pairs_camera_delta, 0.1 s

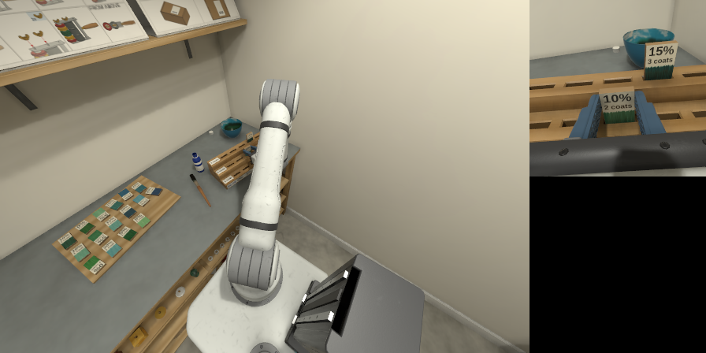R -86 -144 948, -67 -37 64, 72 -53 45, 39. Base. Camera 1574, 0 -65 -76

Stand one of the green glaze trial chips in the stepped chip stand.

position x=+0 y=+0 z=+0 rotation rx=-0.1 ry=+0.0 rz=+0.0 grip=+15 | base forward=+0 left=+0 turn_left=+0.0
